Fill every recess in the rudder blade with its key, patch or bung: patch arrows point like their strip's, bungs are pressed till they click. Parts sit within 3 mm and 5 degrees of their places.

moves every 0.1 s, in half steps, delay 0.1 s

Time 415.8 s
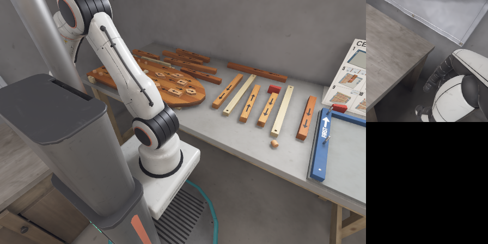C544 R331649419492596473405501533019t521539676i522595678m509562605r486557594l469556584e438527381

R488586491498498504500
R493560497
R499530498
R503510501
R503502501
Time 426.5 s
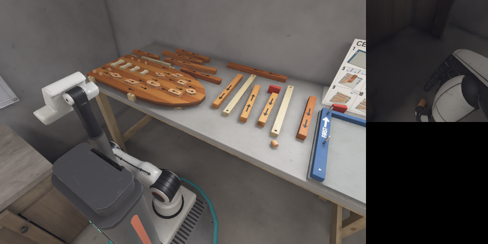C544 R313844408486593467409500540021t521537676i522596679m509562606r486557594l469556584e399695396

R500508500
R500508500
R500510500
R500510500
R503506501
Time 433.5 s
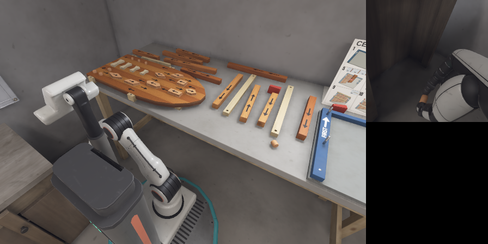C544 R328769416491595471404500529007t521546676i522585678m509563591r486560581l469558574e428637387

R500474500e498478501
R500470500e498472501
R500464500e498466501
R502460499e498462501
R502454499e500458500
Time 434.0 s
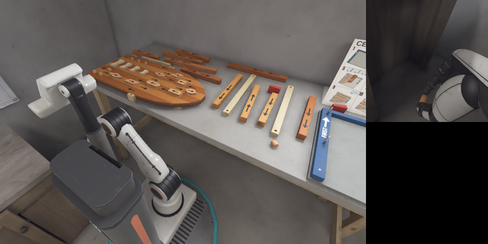C544 R328762416491595471404500529007t521546676i522585678m509563591r486561582l469558574e427630387

R500446500e503456498
R500448500e502458499
R503456501e500460500
R502460499e498462501
R500458500e498462501
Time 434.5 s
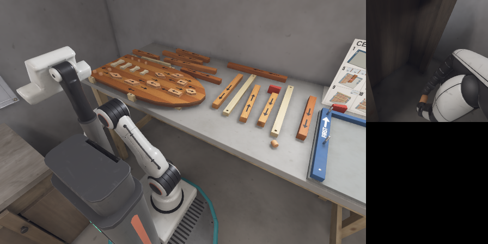C544 R328750416491595471404500529007t521546676i522585678m509563591r486561582l469558574e428618387

R500458500e498462501
R502458499e498460501
R502456499e498460501
R500458500e498460501
R501458502e498462501
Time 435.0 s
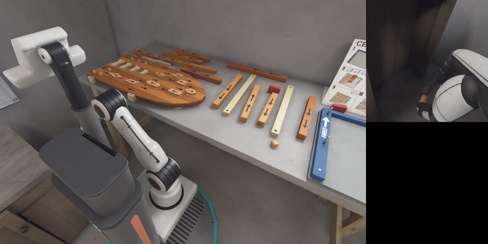C544 R328738416491595471404500529007t521546676i522585678m509563591r486561582l469558574e428606387

R503460501e498462501
R502458499e498460501
R502456499e498460501
R500456500e498460501
R500458500e498462501
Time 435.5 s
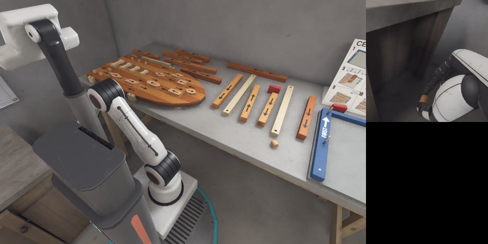C544 R328726416491595471404500529007t521546676i522585678m509563591r486561582l469558574e428595387

R502462499e498464501
R502460499e498464501
R502458499e498462501
R501458502e498462501
R503460501e498462501
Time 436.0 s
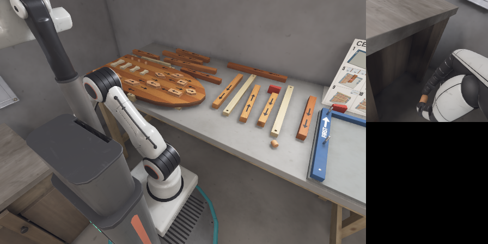C544 R328716416491595471404500529007t521546676i522585678m509563591r486561582l469558574e428584387

R502460499e498462501
R502460499e497462502
R500458500e498460501
R500454500e498460501
R502458499e498460501
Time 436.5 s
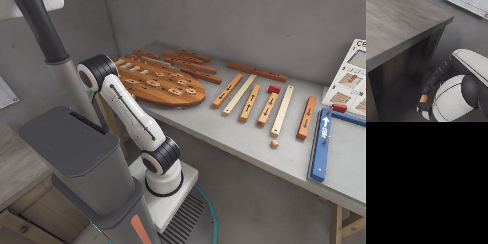C544 R328705416491595471404500529007t521546676i522585678m509563591r486561582l469558574e428573387

R502458499e498460501
R503458501e498460501
R503454501e500458500
R502456499e498460501
R500456500e498460501
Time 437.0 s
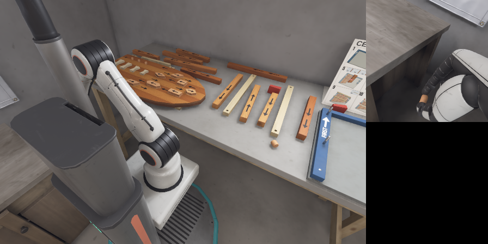C544 R328693416491595471404500529007t521546676i522585678m509563591r486561582l469558574e428561387

R500456500e498460501
R502458499e498460501
R502458499e498460501
R503456501e498460501
R503456501e498460501
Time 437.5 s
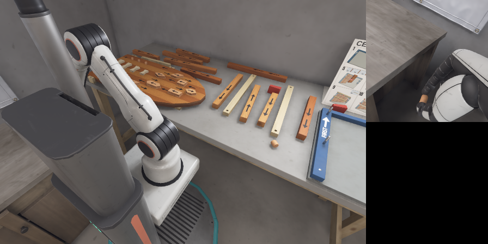C544 R328682416491595471404500529007t521546676i522585678m509563591r486561582l469558574e428550387

R502460499e497462502
R502464499e495464503
R502468499e493466504
R502476499e495476503
R500482500e497486502
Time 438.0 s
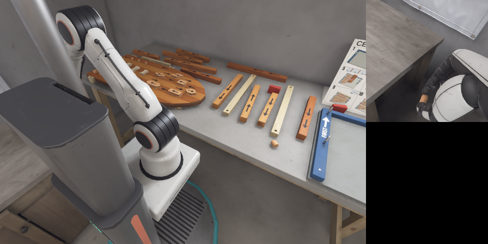C544 R328671416491595471404500529007t521546676i522585678m509563591r486561582l469558574e428539387

R503488501e498492501
hold
hold
R502492499
R502482499498502501500
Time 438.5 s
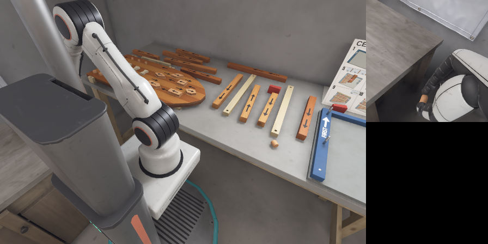C544 R328669416491595471404500529007t521546676i522585678m509563591r486561582l469558574e427537387

R503462501500502500500
R505438501
R508416502502500499500t500505499i501494498m500500501r500499500l500500501
R513404506503498498500t500506499i501493498m500501500l500501500
R518398510503498498500t500507498i501492497m500501499r500501499l500501499
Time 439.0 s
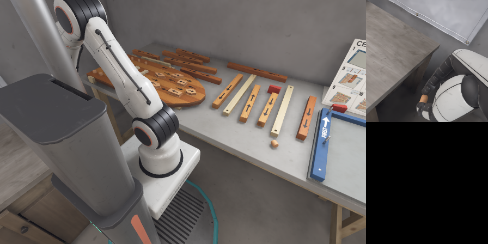C544 R328657416490595471405500530007t521546676i522585678m510563591r486560582l469558574e433531383

R524398513505500497500t500509498i501491498m500501498r500501498
R531404521505500497500t501510497i501490497
R537406527505498497500t502511497i502489497l501500499
R545414536505496497500r499501499
R552424544505496497500
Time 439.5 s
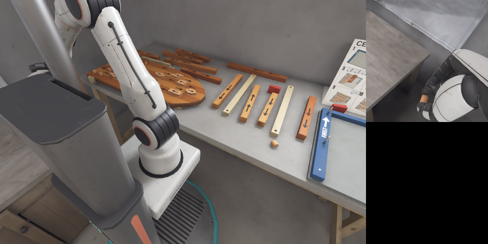C544 R335630421491597476405499530007t520546676i522584678m510564590r486561580l469559573e447521375

R560434553505498497500
R564440560507496496500
R570452563506496494500
R576466564506496494500
R577480566505494497500
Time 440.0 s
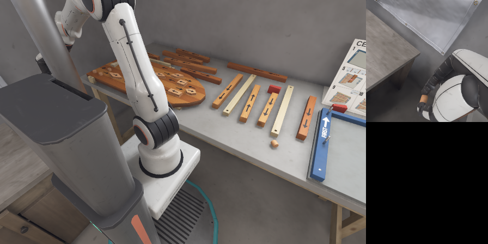C544 R351613436494598482404499528007t520546676i523584678m510564590r485561580l469559572e457518373

R579488567505494497500
R582492568505494497500
R583492565505492497500
R583494562505492497500
R585496564505492497500
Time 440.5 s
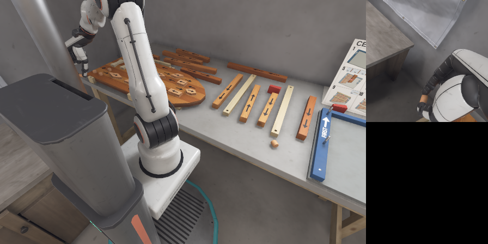C544 R373609454496599487403498522007t520546676i523584678m510564590r485561580l469559572e462517376

R585498564504492495500
R585500564504492495500
R583500562505492497500
R583502562505492497500
R583502562503490498500
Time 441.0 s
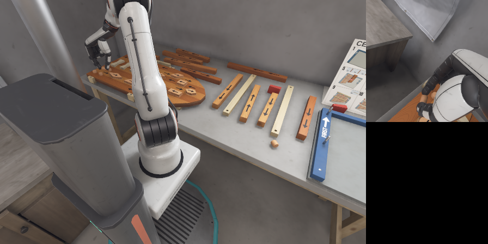C544 R395609471498600492401499515007t520546676i523584678m510564590r485561580l469559572e466519382

R585502561503488498500
R585504561505488497500
R584506559505488497500
R586506558503488498500
R587508556502488499500
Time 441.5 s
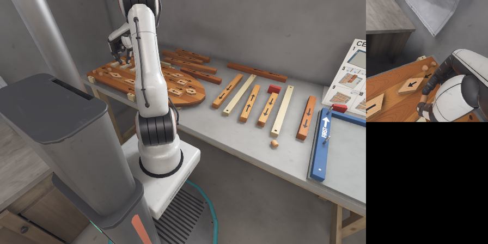C544 R418610488499600496400499504007t520546676i523584678m510564590r485561580l469559572e470524394

R587510553503490498500
R589516552503490498500t503511497m500500499r500500499
R586526547502488499500
R579538539502490499500
R568540532502492499500
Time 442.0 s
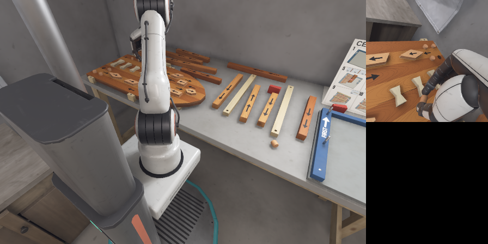C544 R440613502499600499400499495007t521546676i523584678m510564589r485561580l469559572e476533409

R554532524501494497500
R534520515501496497500
R516508504
R506502499t502509498i501491497
R501498497502500499500t501505499i500495498
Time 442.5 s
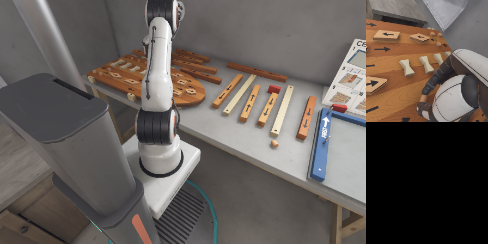C544 R454622509499600499401499488007t521546676i523584678m510564589r486561579l469559572e481540416

Rt501504499i500496498m499500501r500500501l500500501
Ri500496499m499500502
R501498497m500500503r500499502l501499502
hold
hold
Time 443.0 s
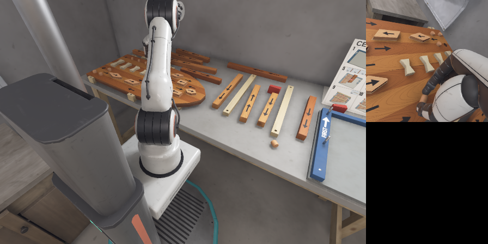C544 R455622509500600500401500488008t521546676i522586678m509563590r486561581l469559573e481540416

R500498496
hold
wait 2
R501500497
R501504497
R501506497
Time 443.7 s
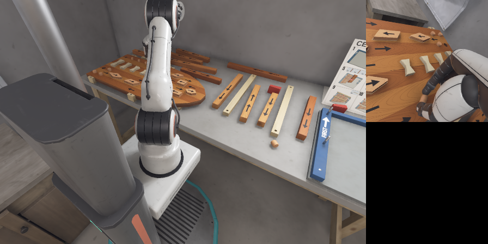C544 R454622509500600500401500488008t521546676i522586678m510564592r486560582l469558574e481540416

R501504497
R501502497
R501502497
R501502497
R501502497
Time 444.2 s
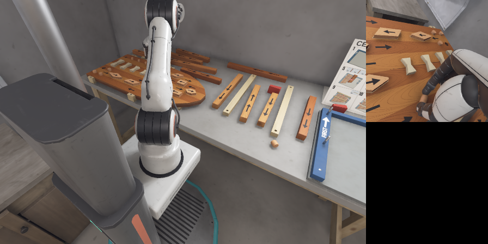C544 R454624509500600500401500488008t521546676i522586678m510564592r486560582l469558574e481540416

hold
R501500497
R501502497
Rt499504499i501494498m500499501
R501502497
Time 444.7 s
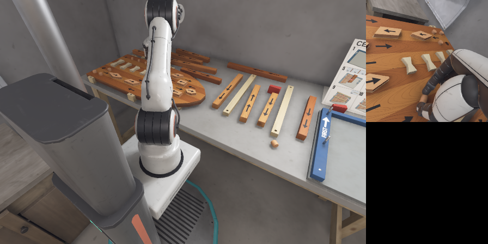C544 R454624509500600500401500488008t521546676i522586678m510564592r486560582l469558574e481540416

hold
R501502497
hold
R501498497t501506499i501494499
Rt501507499m500501499r500501499l500501499
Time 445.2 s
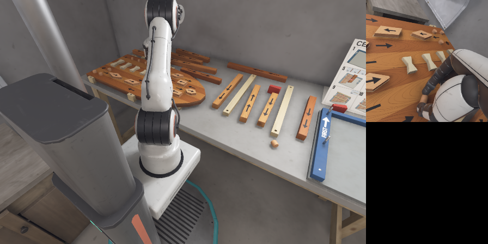C544 R454625509500600500401500488007t520546676i522585677m510563592r486560582l469558574e481540416

Rm500501498r500501498
Ri501493498m500501498l500501499
Rm500501498
hold
Rt501505498i500495498
Rt500502499i500498499
R501498497t500499500i500501500m500499501
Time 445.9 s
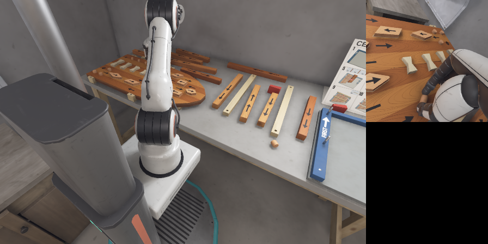C544 R454625509500600500401500488008t520546676i522585678m510564589r486561580l469559573e481540416

Ri500501500
Rt500498500i500502500
Rt500498500i500502500
Rt500495500i499506500m500500502r500499501l500499501
Rt501494500i499507500m500497505r500499502l501497504
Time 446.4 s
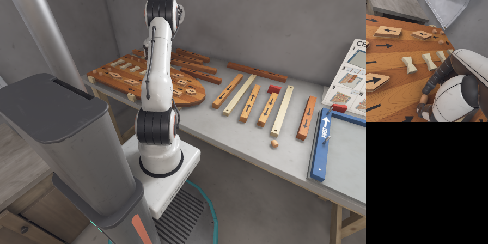C544 R454625509500600500401500488011t520544676i522587678m510563590r486561580l469559573e481540416

Rt501494500m499499510r500497509l502496505
Rt501498500m499501507l501498507
Rm499500504r500499504
Rm500500503r500500503l500501504
Rm500500503r500500503l501500503
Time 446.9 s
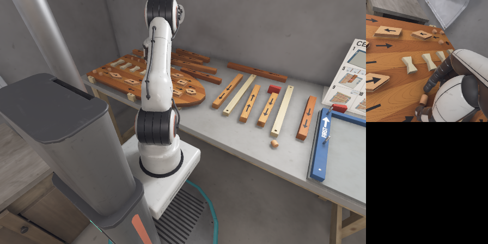C544 R454625509500600500401500488020t521538676i522595678m509562600r486558589l469556581e481540416

Rt501503500i500498500m500500505r500499504l501500503
Rt501508499i501493499m500500501r499500500l501500499
Rt501512497i501489497m500500495r500500496l501501496
R501496497t500497500i499502500m500500502r500500502l500500501
R501492497m500500503r500500503
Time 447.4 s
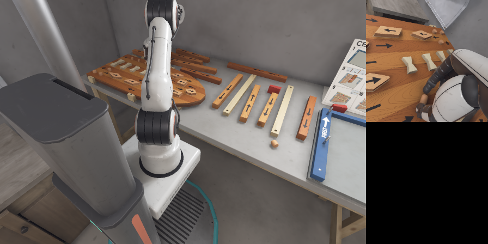C544 R454625509500600500401500488008t522546675i523588677m509562601r486557590l470556582e481540416

R501484497i499507502r500500503
R501474497i500502501m500501501r500500501
R501464497
R501454497
R501450497
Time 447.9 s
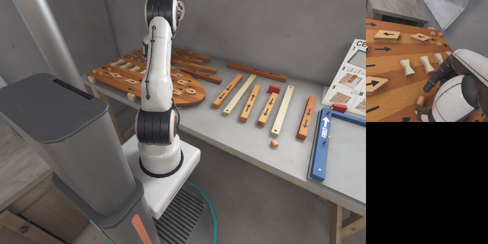C544 R455620509500600500401500488019t521539676i522595678m509562605r486557594l469556584e481539416

R501456497
R501466497
R501480497
R501490497
hold
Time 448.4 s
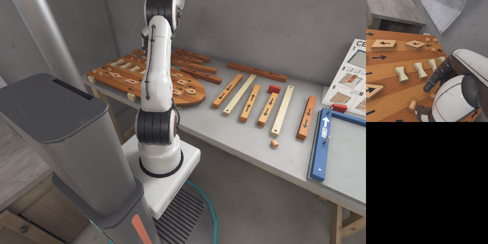C544 R455610509500600500401500488019t521538676i522595678m509562605r486557594l469556585e481538414

hold
hold
E489500
E467500
E437500
E406500
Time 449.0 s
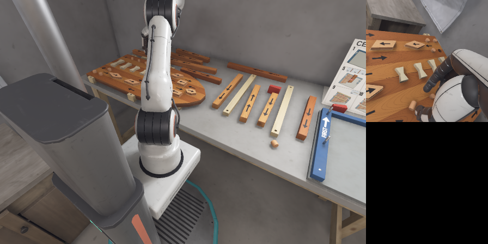C544 R455610509500600500401500488019t521538676i522595678m509562605r486557594l469556585e481538415

E379500
E358500
E345500
E340500
E341500
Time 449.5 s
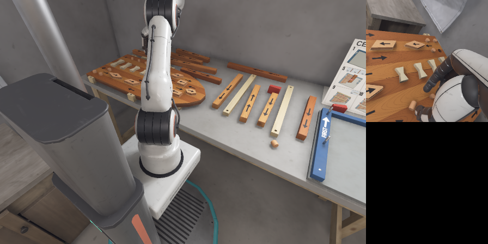C544 R455610509500600500401500488019t521538676i522595678m509562605r486557594l469556585e481538415

E352500
E371500
E397500
E428500
hold
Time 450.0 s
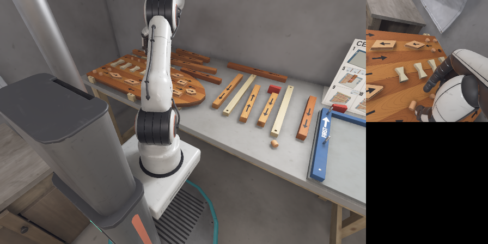C544 R455610509500600500401500488019t521538676i522595678m509562605r486557594l469556585e481538415

hold
hold
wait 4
Rt500500501i499500500
R501498497t500492502i499510502
Rt500475503i499524502
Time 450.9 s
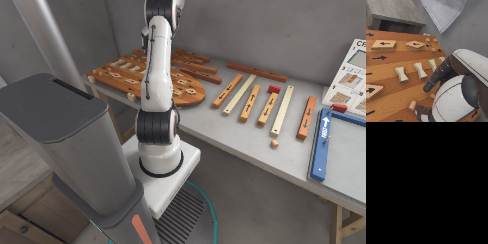C544 R455610509500600500401500488019t521538676i522595678m509562605r486557594l469556585e481538415

Rt500464502i499537501
Rt501463498i500534498
Rt500470495i501524496
Ri501514496
hold
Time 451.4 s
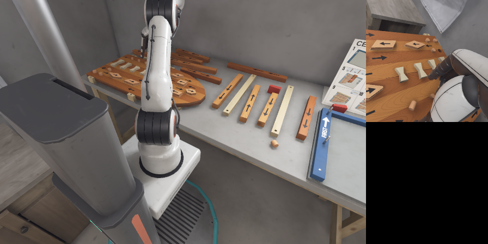C544 R455610509500600500401500488086t522493677i521637679m509562605r486557594l469556585e481538415

hold
Rt500499500
hold
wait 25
R501498497502502499500t500510502i500496501
R501498497503506498500t500516502i500490501
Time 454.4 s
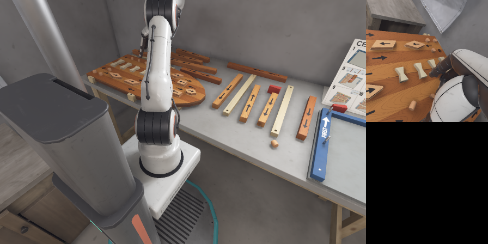C544 R455610509500600500401500488098t521484675i521645677m509562605r486557594l469556585e481538415

R500498496507512496500t500515501i500490500
R500496496507518493500t500511500i500493499
R497496495511524491500t500510500i500493499
R497496495513526491500t500511500i500490500
R497496495515526490500t500511500i500489500
